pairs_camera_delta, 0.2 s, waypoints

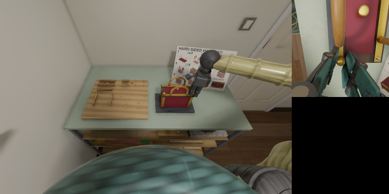R 294 -29 731, 0 62 78, 31 -74 59, 18. Base. Head -10 51. Camera 718, 0 -63 -78

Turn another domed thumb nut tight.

position x=+2 y=-6 z=-8 | base forward=+0 left=+0 turn_left=+0.0 | head pan=+0.3 tilt=-0.1
